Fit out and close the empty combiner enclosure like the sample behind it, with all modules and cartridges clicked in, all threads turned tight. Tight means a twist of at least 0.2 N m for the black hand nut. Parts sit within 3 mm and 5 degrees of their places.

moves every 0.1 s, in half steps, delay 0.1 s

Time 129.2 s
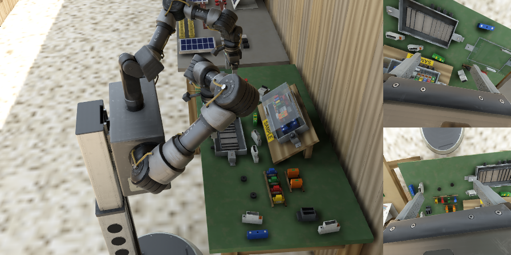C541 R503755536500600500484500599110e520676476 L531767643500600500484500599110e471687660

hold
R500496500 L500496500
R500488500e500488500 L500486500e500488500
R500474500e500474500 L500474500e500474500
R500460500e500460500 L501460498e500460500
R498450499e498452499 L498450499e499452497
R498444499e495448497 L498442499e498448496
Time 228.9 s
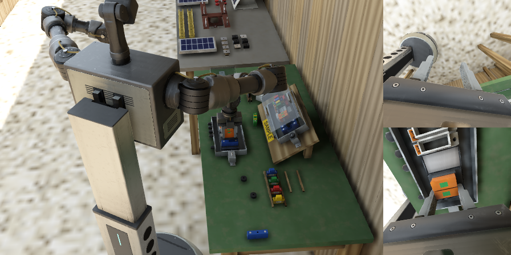C541 R525825600500600500600500503044e564724566 L392785654500600500557500582059e336694659

hold
hold
R500496500
R500496500500500500512
hold
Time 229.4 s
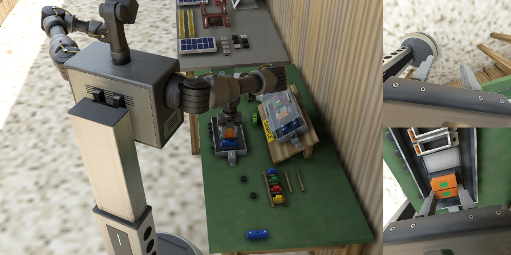C541 R525825600500600500600500503044e564724566 L392785654500600500557500582059e336694658

hold
R499500497
R499490497
R501468498
R500436500
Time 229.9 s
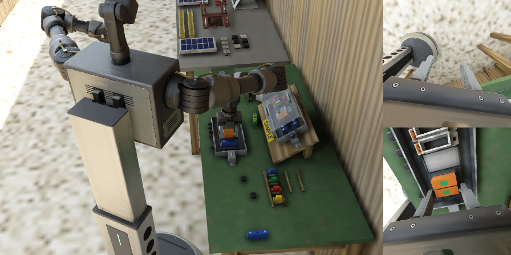C541 R525823600500600500600500503056e564723566 L392785654500600500557500582059e336694659

R500408500e515432502
R497390501
R499384502e509408505
R500398500e505406503 Le500498500
R501422498
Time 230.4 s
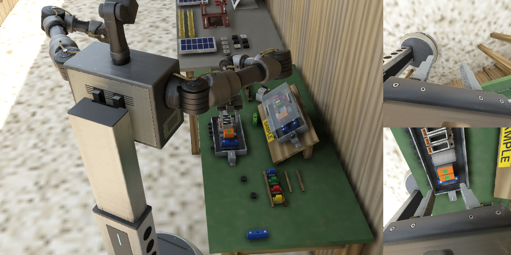C541 R525799600501600500600499503056e568707566 L392785654500600500557500582059e336694659

R501454498
R500480500
hold
hold
hold
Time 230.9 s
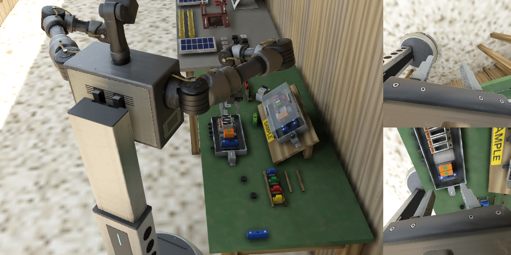C541 R525791600500600500600500503056e568697566 L392785654500600500557500582059e337694659

B501500501
B507500506
B519500516
B533501529
R501504510 B545502540
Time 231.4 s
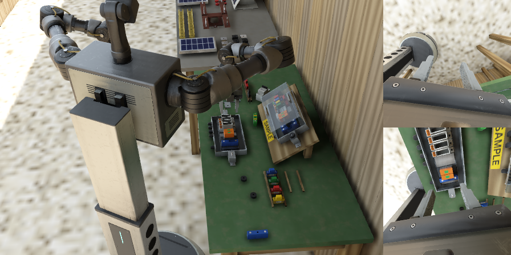C541 R525790606501600501600499506056e569697571 L391784656500600501555499583059e336694660

L500506512 B555502547
R498502511 B562503551
B565503555
B565503556
B561503551
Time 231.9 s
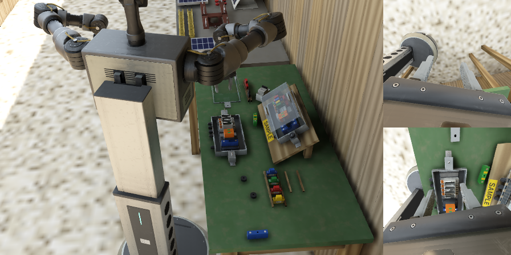C541 R521791651500600500597500524056e570697620 L379785677500600500540500592059e325694668

B555503547
B545502539
B533501527
B519501515
R503496488 L504494490 B507501504
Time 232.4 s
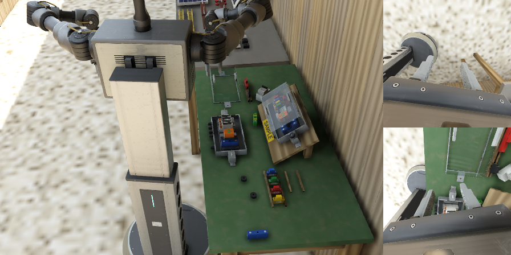C541 R512791686501600499593500537056e564697665 L368786692500600500527500596059e315694675

B500500494
B499500485
B500500477
R502502504 L501502506 B500500467
B500500459
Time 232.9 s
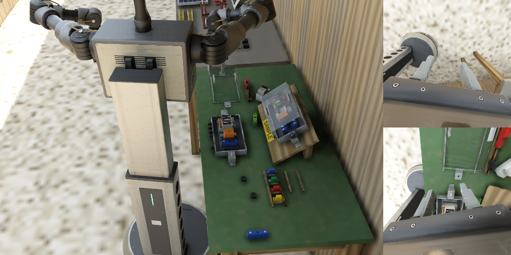C541 R516791682501600500594499533056e566697664 L373785694500600500531500595059e318694681

L503500502 B500500452
B500500445
B500500438
R502500497 B500500432
L502500501 B500500428
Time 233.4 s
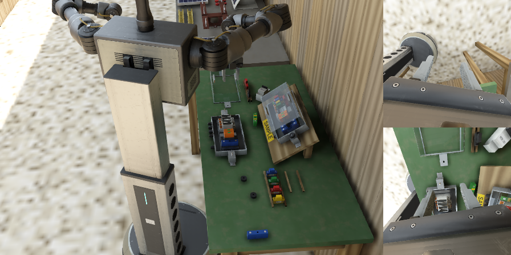C541 R534791666500600500599500514056e579697640 L396785705500600500548500588059e337694701

B500500422
L503500499 B500500418
B500500415
B500500413
B500500412
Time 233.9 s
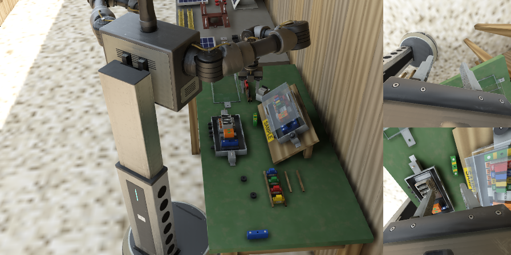C541 R555791637500600500599500486056e590697600 L433785713500600500571500571059e375694725

B500500410
B500500411
B500500414
B500500415
B500500417
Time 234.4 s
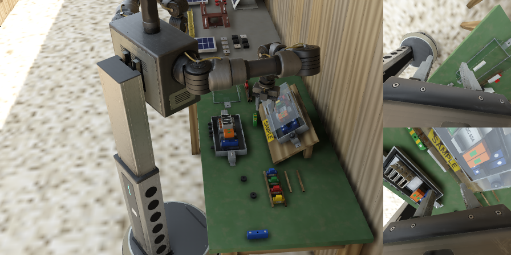C541 R566791599500600500590500456056e588697553 L474785710500600500589500546059e422694739

B500500421
B500500427
B500501431
B500501437
L497500501 B500501443
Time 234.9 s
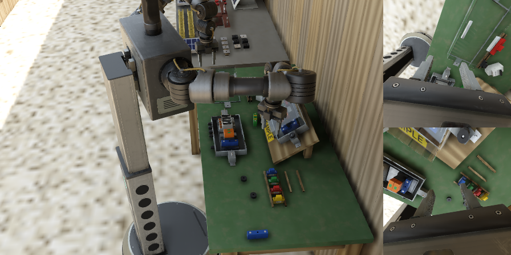C541 R566791566500600500575500434056e575697515 L507785696500600500598500520059e465694738

B500501451
B500501459
B500501467
R500498504 L498500503 B500501475
B501501484
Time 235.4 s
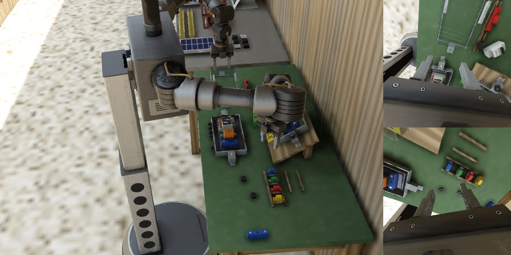C541 R562791547500600500564500423056e562697493 L523785685500600500600500505059e491694732

L498500503 B501501492
hold
L499500502
hold
hold
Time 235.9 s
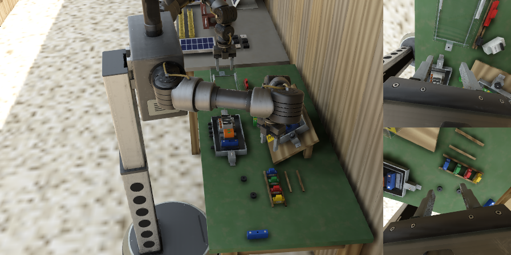C541 R562791545500600500562500422056e559697490 L526785684500600500600500503059e496694731

hold
hold
R494508480500496500536 B500500500
R487518457500490500500
R479530424500480500500
R475538400500472500500
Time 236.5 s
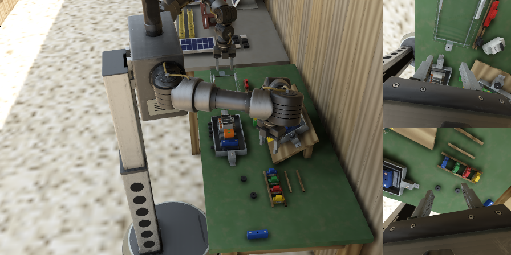C541 R560792541500600499565499424068e558698486 L526785684500600500600500503059e495694731

R470544385500464500500
R467548381500458500500
R466548383500454500500e427522397
R466548383500452500500e421520404
R468546384500450500500e418512412
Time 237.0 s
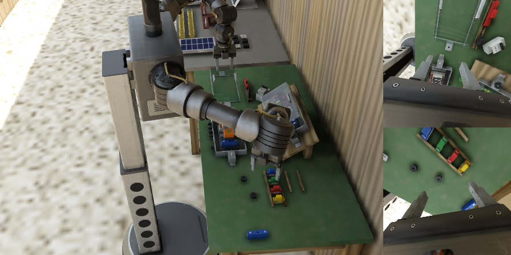C541 R553803514500600500585500447092e544704462 L526785684500600500600500503059e495694731

R469546382500450500500
R469546382500452500500
R468548384500454500500
R469552387500458500500
R472552401500466500500
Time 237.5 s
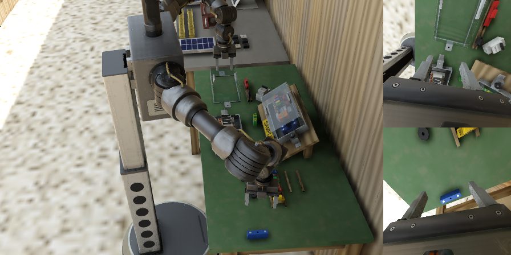C541 R546815485500600500599500486092e523708442 L526785684500600500600500503059e495694731

R481548427500476500500
R490540456500484500500
R496524483
hold
hold
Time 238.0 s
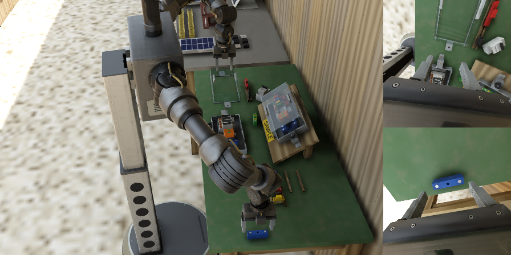C541 R541826469499600500600501505092e514711437 L525785684500600500600500503059e495694731

hold
hold
R503522502500498500500
R505544503
R505552503500498500500
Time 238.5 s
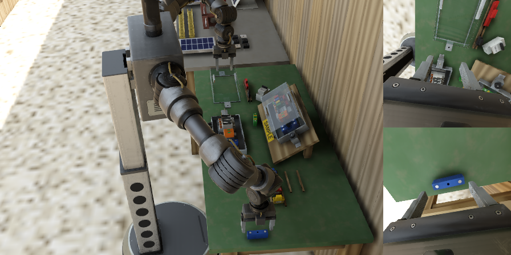C541 R541827469500600500600500505092e515711437 L525785684500600500600500503059e495694731

R504544500500500500460
R500526500500500500460
R497510501501500498460
R497500501501500498460
R498500499500500500490
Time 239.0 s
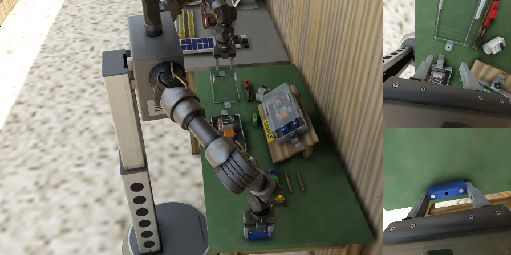C541 R542836469500600500600500506077e518716440 L526785684500600500600500503059e495694731

R500500500500500500490
R502500501500500500490
hold
hold
hold
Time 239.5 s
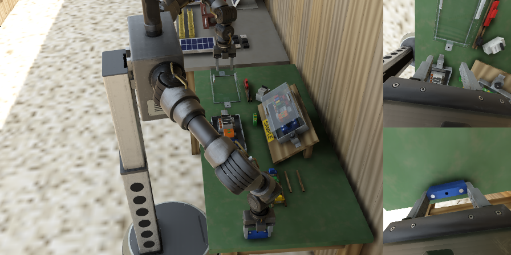C541 R542836469500600500600500506077e518716440 L526785684500600500600500503059e495694731

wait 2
R498480508
R496460526
R492452563
R486462602
R483474626
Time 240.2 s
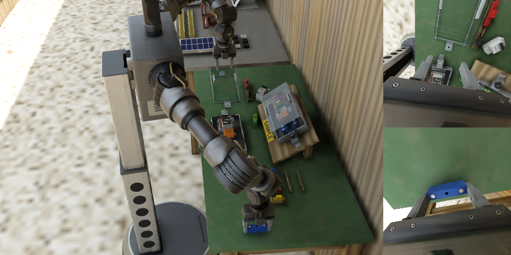C541 R541830475500600501600500506077e518714440 L525785684500600500600500503059e495694731

R485480634
R484484633
R483484635500502500500
R481486634
R481484634e592522625
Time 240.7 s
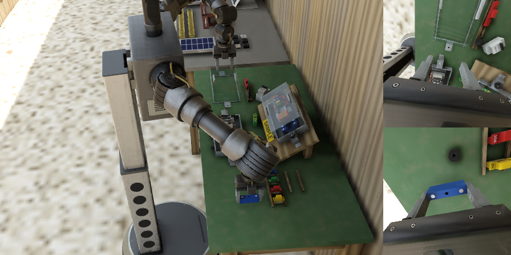C541 R537824507500600500600500506077e536719456 L526785684500600500600500503059e495694731

R481484634e587518638
R481484634e577514649
R483484635e563512656
R484484633500502500500
R482484632
